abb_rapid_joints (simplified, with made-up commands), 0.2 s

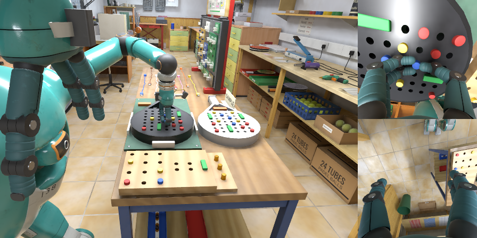R joints 21 139 41 98 -37 105 133, 352 -262 309, 0 0 -100, 0 100 0, 126, tips 0 -75 146, 12 74 147, -12 74 147. L joints 114 97 -82 124 -78 84 -23, 420 308 36, 0 1 -100, 26 -97 -1, 5, tips 0 12 129, 12 -11 130, -12 -10 130. Torso joints 384. Base. Camera 484 -477 445, -2 90 -44, 100 4 4
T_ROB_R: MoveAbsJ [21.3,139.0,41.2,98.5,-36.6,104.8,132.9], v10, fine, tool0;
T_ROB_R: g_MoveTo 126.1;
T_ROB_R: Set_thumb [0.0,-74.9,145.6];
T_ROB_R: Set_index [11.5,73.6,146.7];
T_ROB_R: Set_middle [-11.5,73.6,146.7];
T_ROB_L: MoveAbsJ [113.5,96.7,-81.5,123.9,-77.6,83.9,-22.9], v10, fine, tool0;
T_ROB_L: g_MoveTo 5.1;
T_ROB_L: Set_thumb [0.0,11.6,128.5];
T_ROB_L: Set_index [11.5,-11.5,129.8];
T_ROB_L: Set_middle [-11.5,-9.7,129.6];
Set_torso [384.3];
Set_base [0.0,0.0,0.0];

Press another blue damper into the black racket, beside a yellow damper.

T_ROB_R: MoveAbsJ [21.2,139.2,41.2,98.2,-36.5,104.8,132.8], v10, fine, tool0;
T_ROB_L: MoveAbsJ [113.1,96.5,-81.7,123.8,-77.8,83.5,-23.0], v10, fine, tool0;
T_ROB_L: g_MoveTo 0.0;
T_ROB_L: Set_thumb [0.0,-0.2,120.8];
T_ROB_L: Set_index [11.5,0.6,124.7];
T_ROB_L: Set_middle [-11.5,0.2,124.6];
Set_base [0.1,-0.1,0.0];
